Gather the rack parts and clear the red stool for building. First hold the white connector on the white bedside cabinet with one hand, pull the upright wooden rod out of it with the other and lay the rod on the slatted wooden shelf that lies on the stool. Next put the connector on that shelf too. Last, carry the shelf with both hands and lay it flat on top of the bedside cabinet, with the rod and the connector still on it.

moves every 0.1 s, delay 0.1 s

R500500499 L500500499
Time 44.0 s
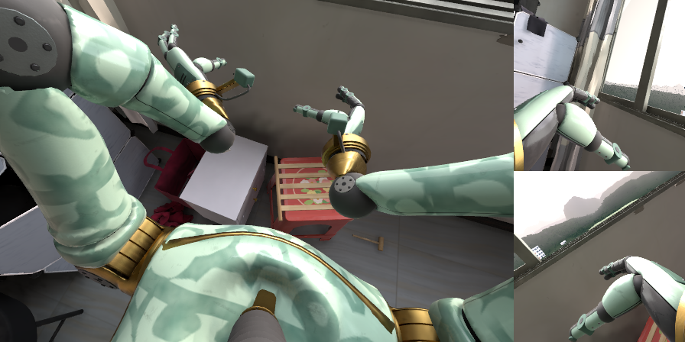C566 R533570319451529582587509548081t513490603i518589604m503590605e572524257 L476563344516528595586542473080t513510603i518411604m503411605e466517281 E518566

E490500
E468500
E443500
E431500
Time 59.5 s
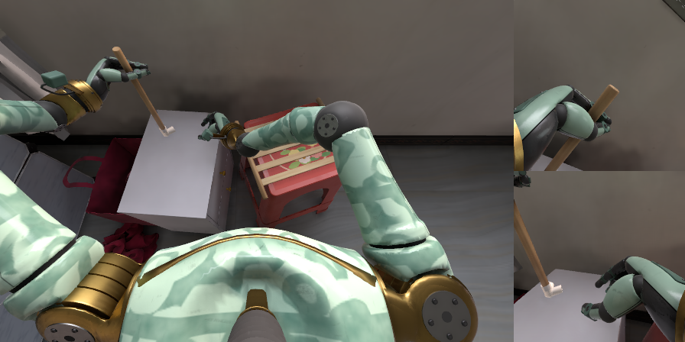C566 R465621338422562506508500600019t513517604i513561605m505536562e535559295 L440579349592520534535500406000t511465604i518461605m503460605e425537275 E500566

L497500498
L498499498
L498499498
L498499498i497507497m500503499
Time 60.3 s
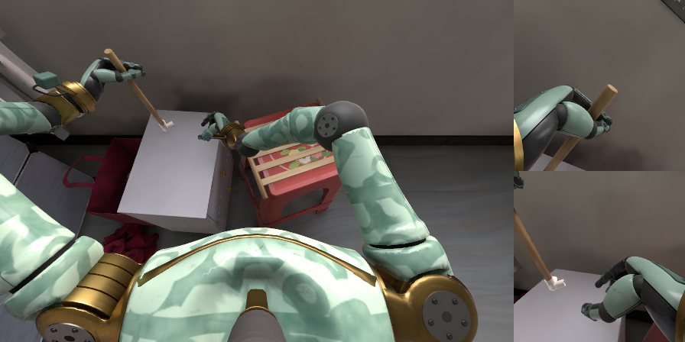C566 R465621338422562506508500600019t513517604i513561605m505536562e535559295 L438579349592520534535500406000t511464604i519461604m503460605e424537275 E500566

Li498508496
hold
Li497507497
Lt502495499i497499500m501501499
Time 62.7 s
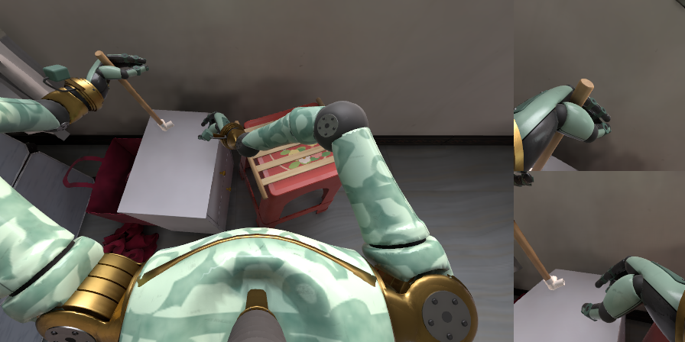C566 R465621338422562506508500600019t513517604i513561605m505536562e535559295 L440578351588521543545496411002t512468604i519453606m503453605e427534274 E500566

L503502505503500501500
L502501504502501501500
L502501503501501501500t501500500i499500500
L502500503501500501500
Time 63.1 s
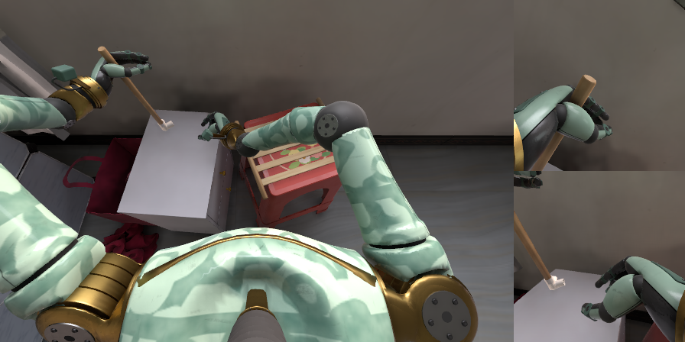C566 R465621338422562506508500600019t513517604i513561605m505536562e535559295 L440579354588520543544499410007t512470604i518451605m503451605e427536276 E500566

L502500503
L501499502
L501499501
L502499501
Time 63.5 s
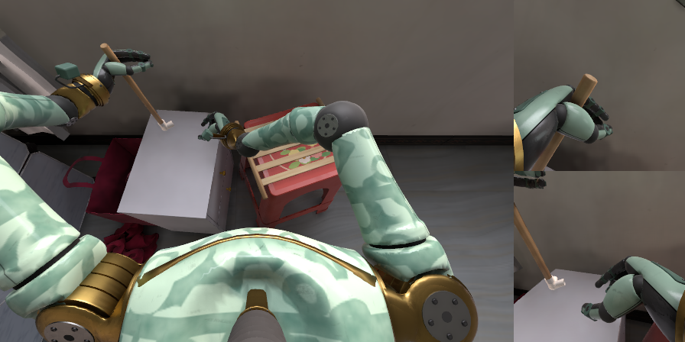C566 R465621338422562506508500600019t513517604i513561605m505536562e535559295 L441579356588521543544500410006t513470604i517451606m503451605e427537277 E500566

hold
L501500500
hold
hold
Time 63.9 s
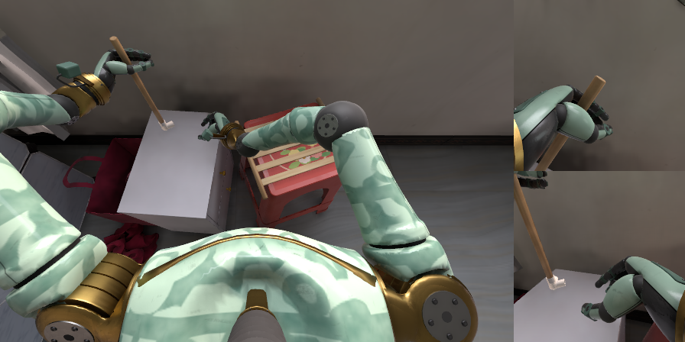C566 R465621338422562506508500600019t513517604i513561605m505536562e535559295 L441579356588521543544500410006t513470604i517451606m503451605e427537278 E500566

hold
hold
hold
hold
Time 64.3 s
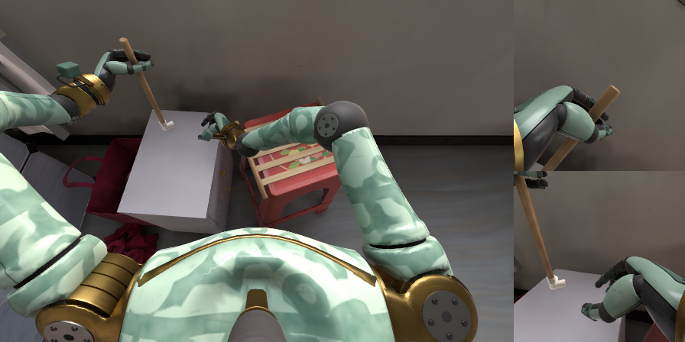C566 R465621338422562506508500600019t513517604i513561605m505536562e535559295 L441579356588521543544500410006t513470604i517451606m503451605e427537278 E500566

hold
hold
hold
L497499497
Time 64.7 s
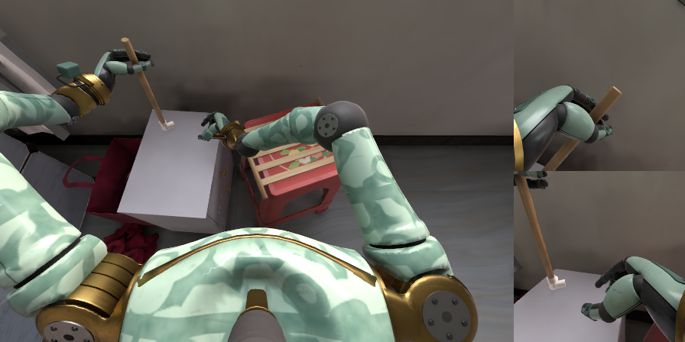C566 R465621338422562506508500600019t513517604i513561605m505536562e535559295 L441579356588521543544500410006t513470604i517451606m503451605e427537278 E500566

L494499496
L493499496
L494500497
L495500497
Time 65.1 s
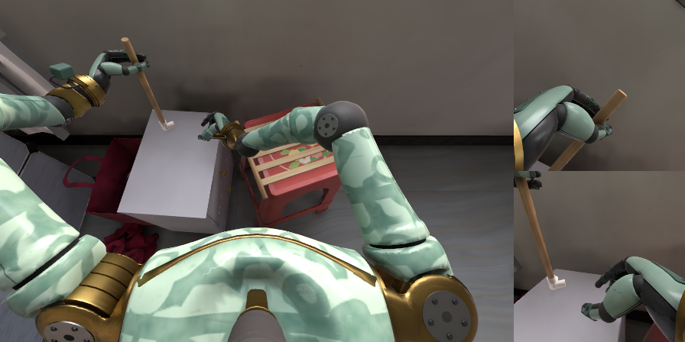C566 R465621338422562506508500600019t513517604i513561605m505536562e535559295 L438579355588521543544500410006t513470604i517451606m503451605e426537277 E500566

L496499497
L497499498
L497499498
L497500498
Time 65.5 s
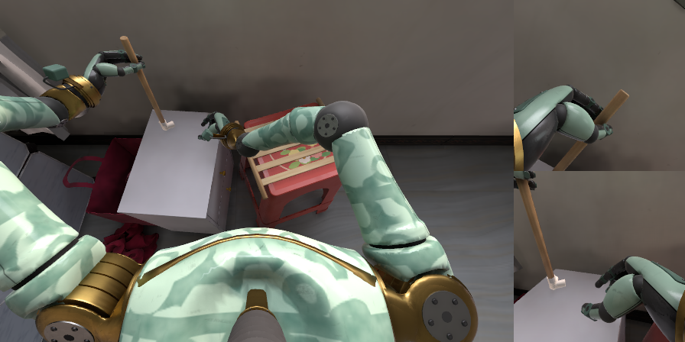C566 R465621338422562506508500600019t513517604i513561605m505536562e535559295 L436579355588521543544500410006t513470604i517451606m503451605e426538277 E500566

L498499498
L499499498
L499500498
L499500498
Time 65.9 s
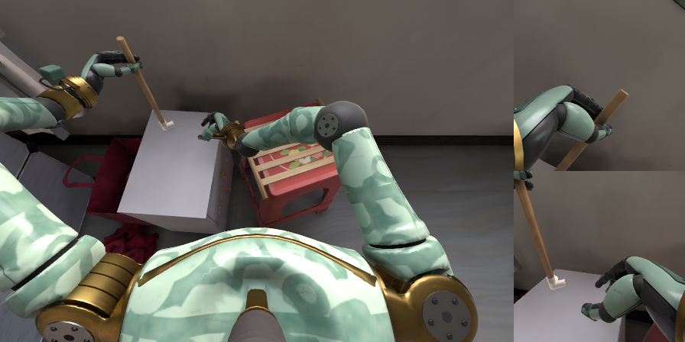C566 R465621338422562506508500600019t513517604i513561605m505536562e535559295 L435579354588521543544500410006t513470604i517451606m503451605e425538276 E500566

hold
hold
L501499499
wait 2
L499499497
L497499495
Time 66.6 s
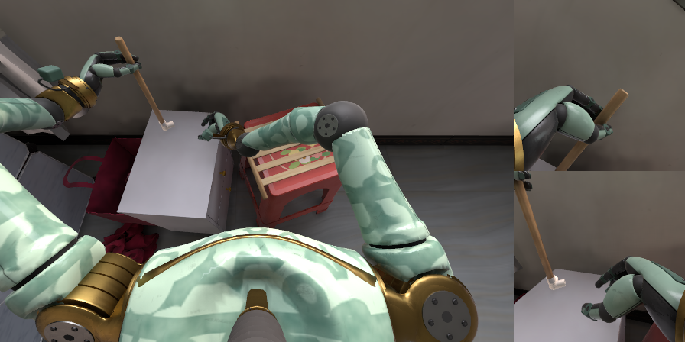C566 R465621338422562506508500600019t513517604i513561605m505536562e535559295 L434579354588521543544500410006t513470604i517451606m503451605e425538276 E500566

L497499495
L498500496
L498500497
L498500497
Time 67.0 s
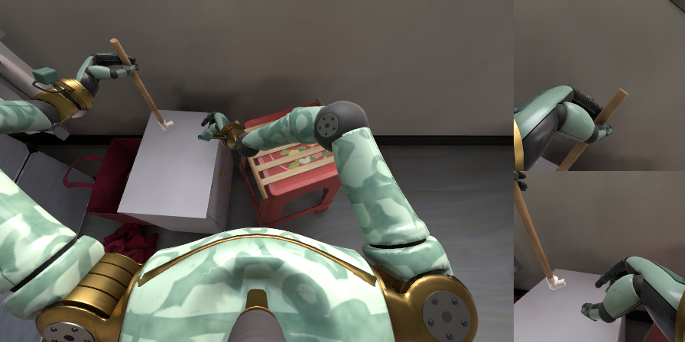C566 R465621338422562506508500600019t513517604i513561605m505536562e535559295 L433579352588521543544500410006t513470604i517451606m503451605e424538276 E500566

L499499497
L499499497
L499499497
L499500497
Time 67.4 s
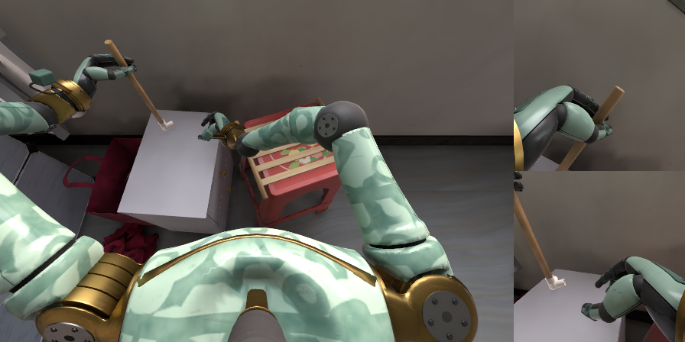C566 R465621338422562506508500600019t513517604i513561605m505536562e535559295 L432579352588521543544500410006t513470604i517451606m503451605e424538275 E500566

hold
L500499498
hold
hold
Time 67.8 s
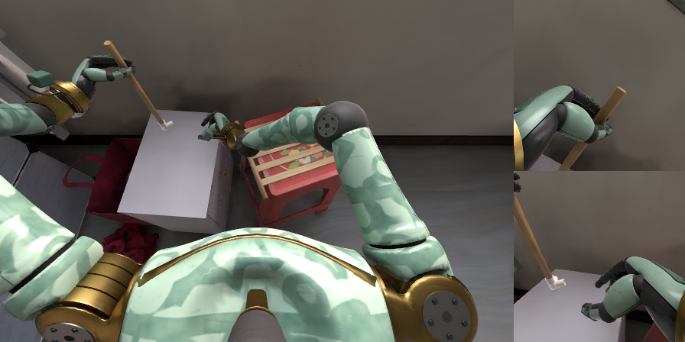C566 R465621338422562506508500600019t513517604i513561605m505536562e535559295 L431579351588521543544500410006t513470604i517451606m503451605e423538275 E500566

hold
hold
Lt500507500i500494500m500493500
hold
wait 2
